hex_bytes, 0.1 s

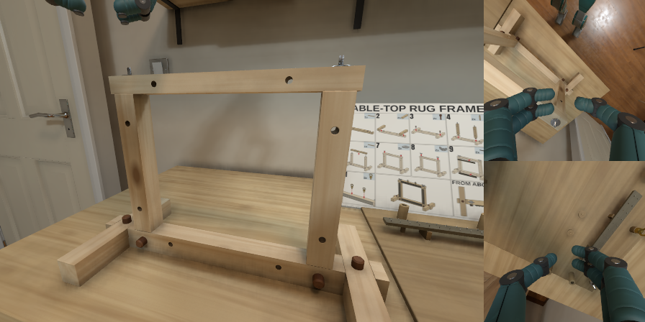R 717 150 182, 0 100 0, -28 0 96, 22, tips 0 -20 145, 12 19 146, -12 19 147. L -152 -90 265, -1 100 0, -91 -1 -41, 26, tips 0 22 130, 12 -21 131, -12 -21 131. Base. Head 0 15. Camera 267, 0 27 96, 100 0 0

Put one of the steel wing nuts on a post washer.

800800800800800800D43800800800800800800800800800800800800800800800C948008008008008008008008008007CF73385A800800
